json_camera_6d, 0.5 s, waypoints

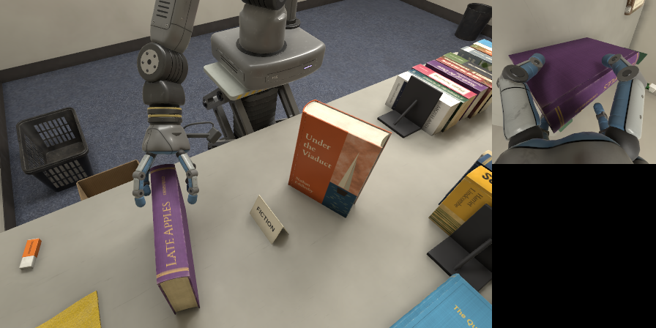R -144 55 543, 0 99 12, -53 10 -84, 105, tips 0 -60 122, 58 0 123, 0 59 123, -58 0 123. Camera 579, 2 -66 -75
{"arm": {"position": [-0.144, 0.055, 0.543], "rotation": [0.845, 0.059, -0.532, -0.535, 0.102, -0.839], "gripper": 0.105, "thumb": [0.000, -0.060, 0.122], "index": [0.058, 0.000, 0.123], "middle": [0.000, 0.059, 0.123], "ring": [-0.058, 0.000, 0.123]}}

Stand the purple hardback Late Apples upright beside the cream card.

{"arm": {"position": [-0.141, 0.040, 0.529], "rotation": [0.851, 0.155, -0.501, -0.523, 0.182, -0.832], "gripper": 0.103, "thumb": [0.000, -0.058, 0.123], "index": [0.057, 0.000, 0.123], "middle": [0.000, 0.058, 0.123], "ring": [-0.058, 0.000, 0.124]}}
